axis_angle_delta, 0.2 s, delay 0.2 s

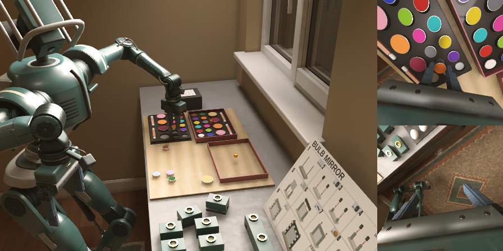R 321 -451 319, 0 0 -100, 0 -100 0, 110. L 339 416 58, -1 0 -100, 90 -43 -1, 28. Base. Camera 754 -1053 878, -20 86 -48, 98 21 -3

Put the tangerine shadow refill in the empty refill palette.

left position: 0.0 0.0 -0.6; gripper: 2.5
base: 0.0 0.0 0.0
